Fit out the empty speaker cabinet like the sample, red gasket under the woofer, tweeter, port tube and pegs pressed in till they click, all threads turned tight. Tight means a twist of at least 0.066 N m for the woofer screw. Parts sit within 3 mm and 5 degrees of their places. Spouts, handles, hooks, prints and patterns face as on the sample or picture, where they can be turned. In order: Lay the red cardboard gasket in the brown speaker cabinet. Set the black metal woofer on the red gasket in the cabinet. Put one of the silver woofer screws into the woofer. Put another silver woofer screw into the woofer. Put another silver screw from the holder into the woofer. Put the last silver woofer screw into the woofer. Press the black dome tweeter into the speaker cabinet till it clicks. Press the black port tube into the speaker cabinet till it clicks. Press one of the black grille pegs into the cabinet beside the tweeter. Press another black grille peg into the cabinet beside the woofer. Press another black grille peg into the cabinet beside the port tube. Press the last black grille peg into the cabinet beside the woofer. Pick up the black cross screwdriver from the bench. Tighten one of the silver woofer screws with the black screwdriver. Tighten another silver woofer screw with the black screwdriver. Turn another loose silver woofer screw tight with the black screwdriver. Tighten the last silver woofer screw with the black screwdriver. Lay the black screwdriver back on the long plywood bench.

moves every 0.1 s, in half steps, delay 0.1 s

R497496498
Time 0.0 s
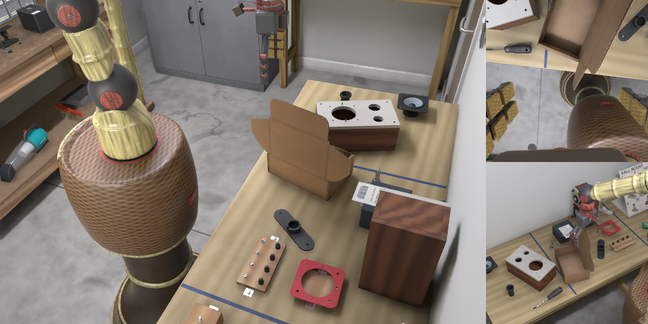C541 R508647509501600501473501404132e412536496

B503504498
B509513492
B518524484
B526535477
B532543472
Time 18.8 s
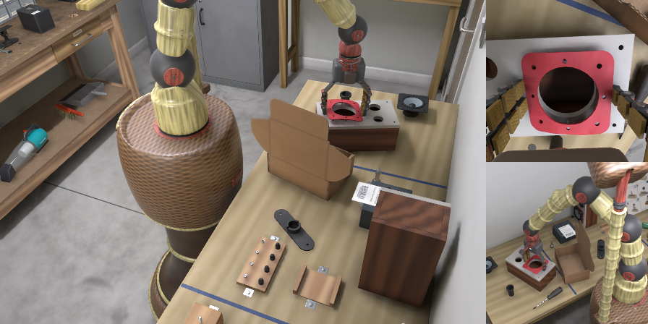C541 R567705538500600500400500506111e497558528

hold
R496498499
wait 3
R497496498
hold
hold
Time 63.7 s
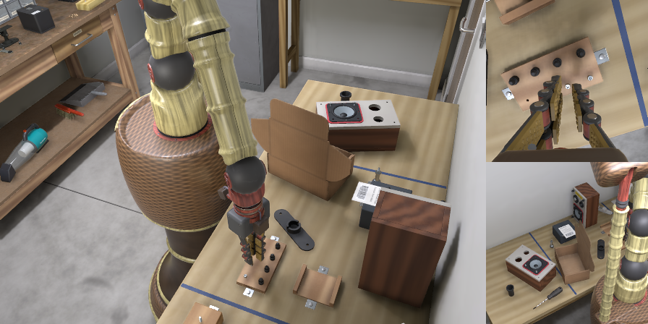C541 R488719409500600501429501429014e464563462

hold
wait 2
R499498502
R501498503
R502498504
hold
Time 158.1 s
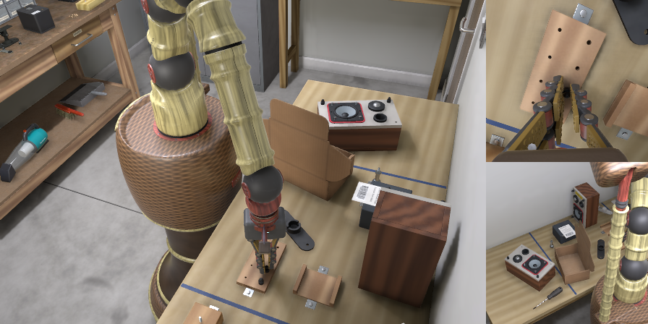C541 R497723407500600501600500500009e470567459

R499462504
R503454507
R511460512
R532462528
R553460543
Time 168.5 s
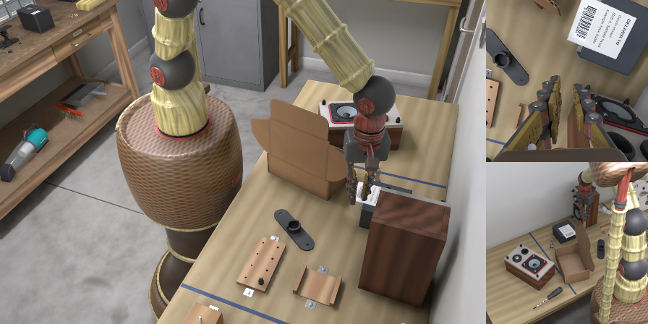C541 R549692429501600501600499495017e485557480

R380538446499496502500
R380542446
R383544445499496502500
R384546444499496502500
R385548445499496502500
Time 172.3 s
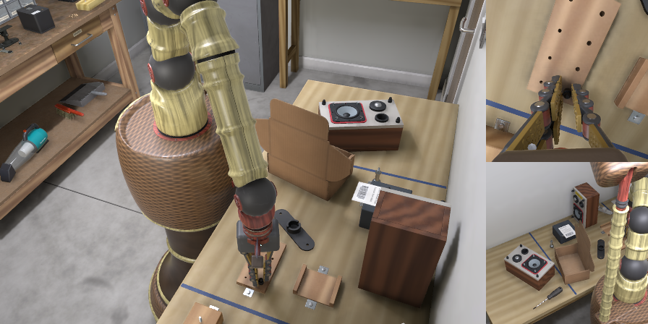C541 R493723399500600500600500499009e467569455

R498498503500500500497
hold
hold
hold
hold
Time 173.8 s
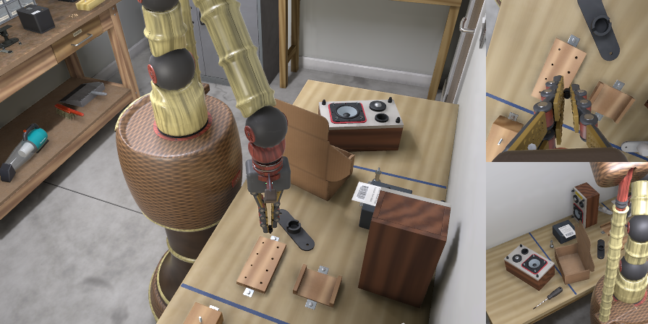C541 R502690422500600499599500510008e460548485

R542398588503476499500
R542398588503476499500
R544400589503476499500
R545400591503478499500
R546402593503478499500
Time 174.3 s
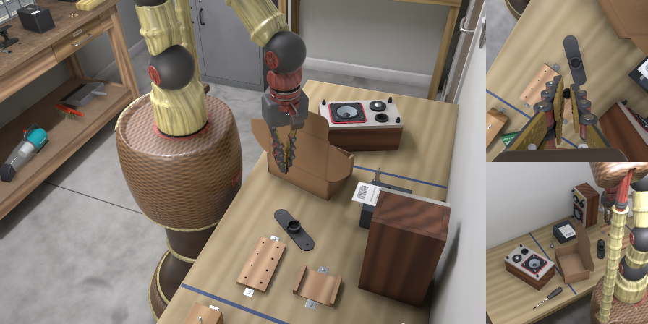C541 R514663446500600499595500531008e449539508

R547408592503476499500
R546418589504478501500
R547430584504480501500
R545446581503482499500
R542460577503484499500
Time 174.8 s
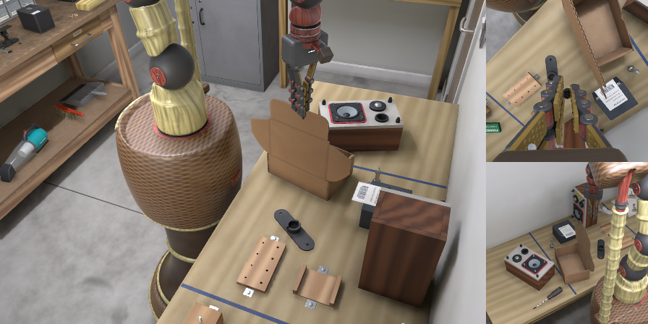C541 R526644469500600499588501548008e441536517

R540474577503484499500
R541488578503484499500
R540508580503484499500
R539526579501484498500
R535544574501484498500
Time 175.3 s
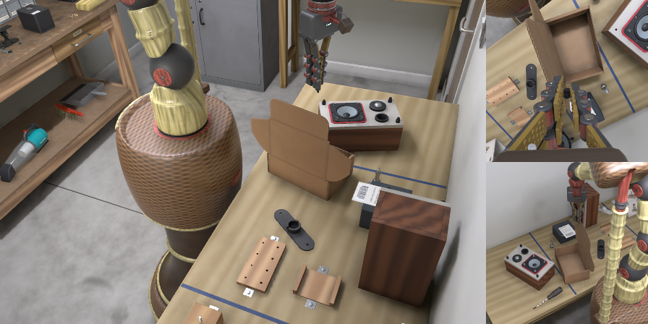C541 R537643490499600499580501560008e444536517

R531558572503484499500
R531580576503482499500
R530596581504478498500
R526608580502476497500
R523612573501478498500
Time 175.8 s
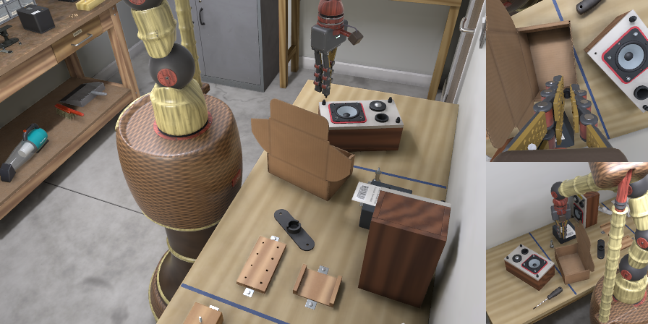C541 R546666511499600499568501573008e458540517

R519608566501482498500
R515600556504488498500
R509584544
R505566532
R503544521
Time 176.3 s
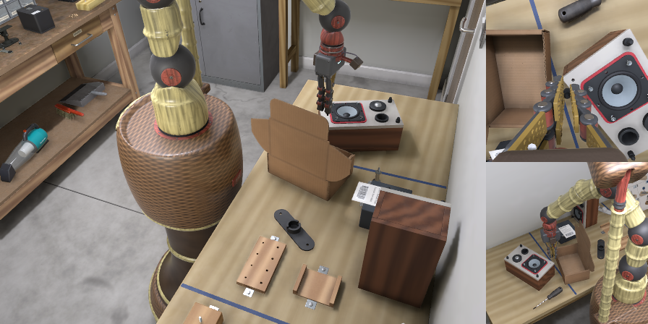C541 R550690525499600500561501579008e476547521

R501526510
R499510504
hold
hold
hold
hold
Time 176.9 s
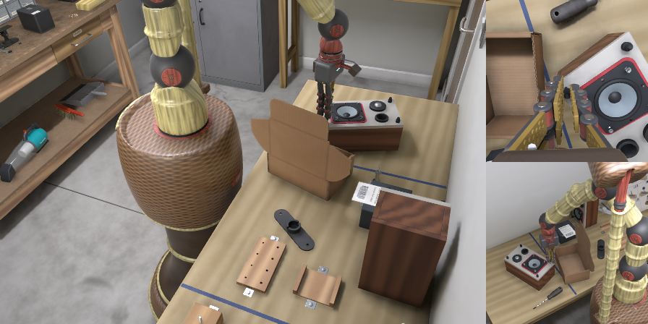C541 R551694527500600501561500579008e479549521

hold
R496498495
hold
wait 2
R498502499498500499500
R499508497
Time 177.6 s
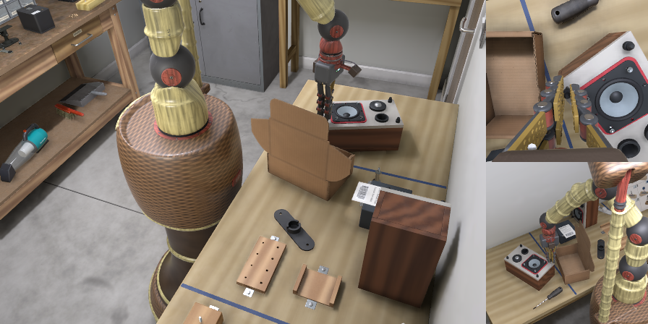C541 R550695526500600500561500579008e479549521

R499512497
R499512497
R498512499
R496510499
R496508499
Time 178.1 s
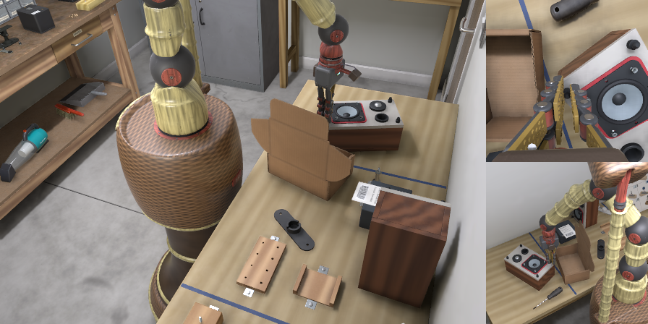C541 R551698526500600500561500579008e481550521

hold
hold
R497518498
R497528498
R496532499
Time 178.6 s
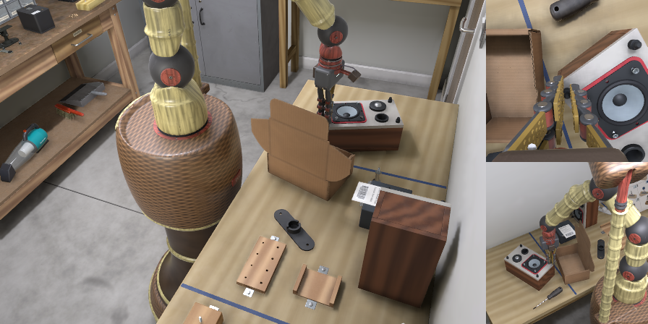C541 R551699526501600500561500579008e483551522

R494540501
R494540501
R496544499
hold
R496544499
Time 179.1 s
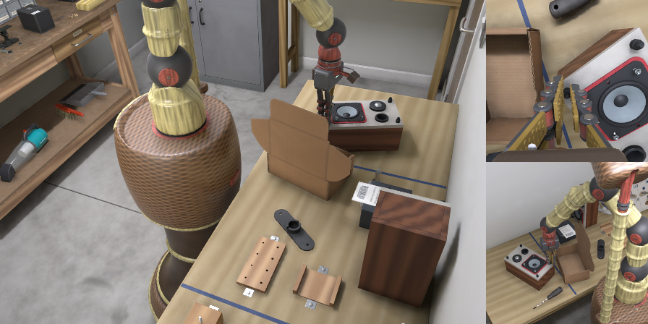C541 R551700526502600499561500579008e484552522

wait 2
R496530499
R496516499
R496506499
R496498499
R496496499
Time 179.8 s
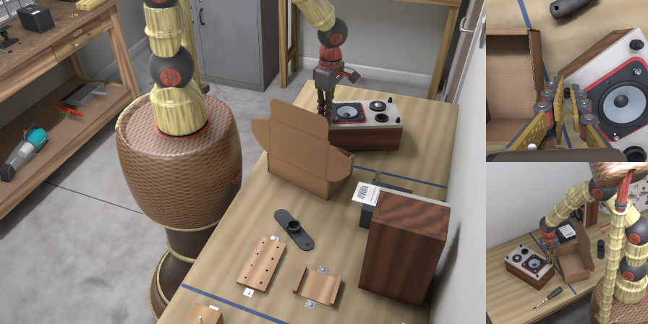C541 R551700526500600500561500579008e483551522

hold
hold
R496496499500500500509
hold
hold
hold
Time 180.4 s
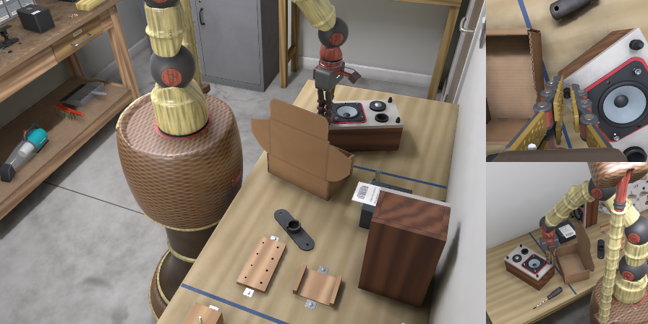C541 R551700526500600500561500579013e483551522

hold
hold
hold
hold
R498480499
R497464501
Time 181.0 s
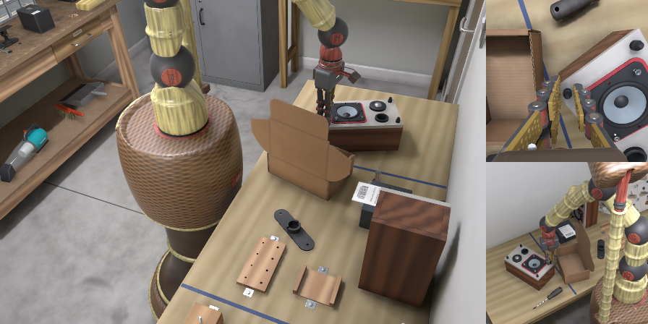C541 R551699526500600500561500579017e482551522

R494452501501506498500
R486454507500516500526
R467468528500538500500
R446492548500558500500
R433532561500578500500
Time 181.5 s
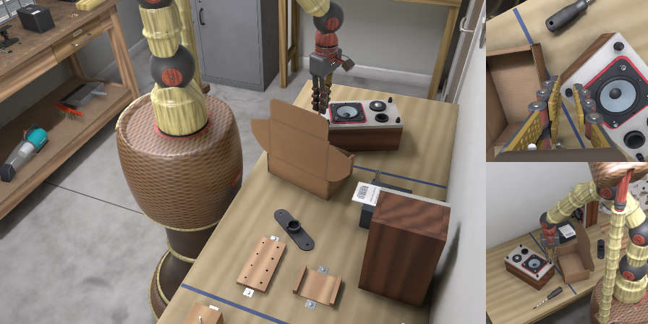C541 R545691531500600500580500561017e472546523

R429566563500590500500
R435582557500590500500
R443580549502582501500
R457570536503568499500
R467556524501554498500
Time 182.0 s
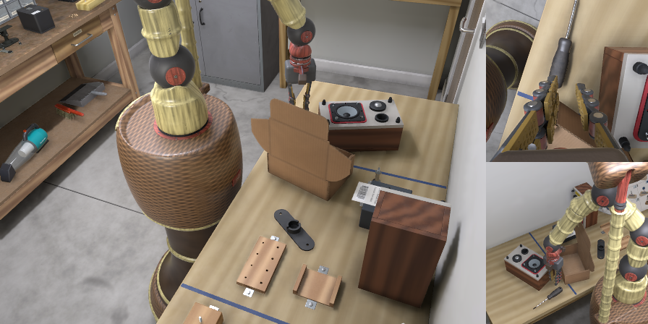C541 R530710546500600499599500490033e477552530

R479538513500536500500
R491524503502522501500
R496510499
R497502498
R498498499501500498500
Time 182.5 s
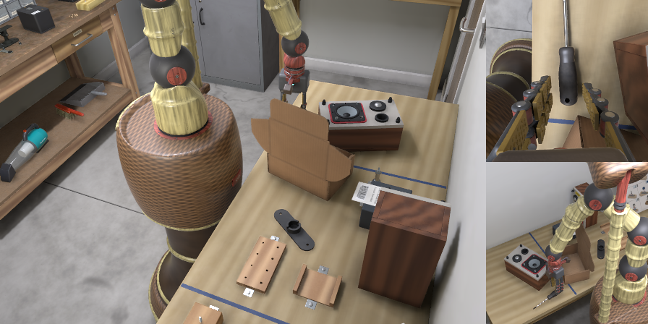C541 R527717548500600500596500471043e481555533

hold
hold
R499506502500498500500
R502518504
R504530505500496500500
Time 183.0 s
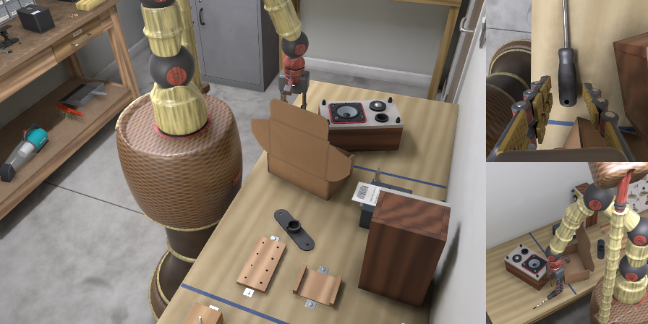C541 R528719548500600500596500472043e483556533

R504534505
R501530503
R496524499
R497516498
R497510498
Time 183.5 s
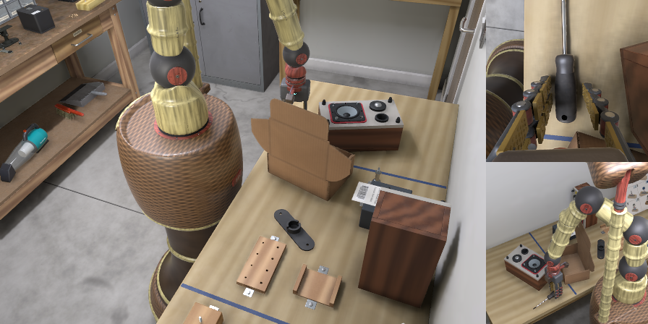C541 R528727549500600500596500473043e489561536

hold
hold
R498498499500500500481
R498498499
hold
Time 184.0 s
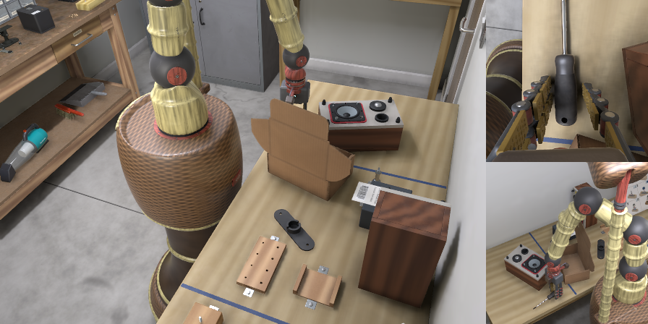C541 R528728549500600500596500473043e490562536

hold
hold
hold
hold
hold
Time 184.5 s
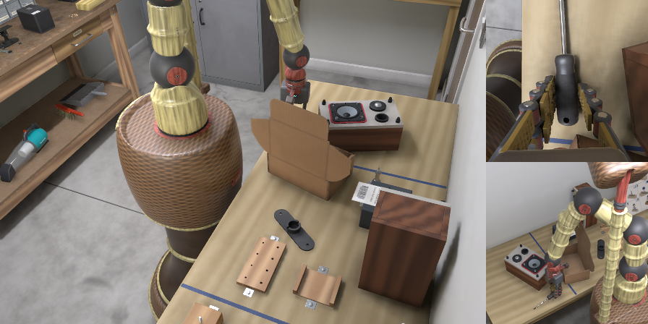C541 R529728549500600500596500473031e490562536

hold
hold
R497496501500500500490
hold
hold
hold
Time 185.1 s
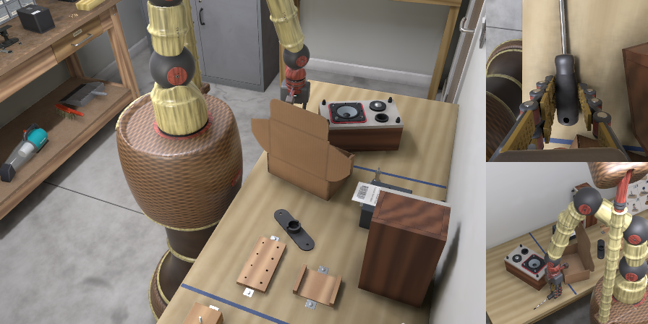C541 R529728549500600500596500473031e490562536

hold
hold
R498478499
R498460499
R498444496
R498434492
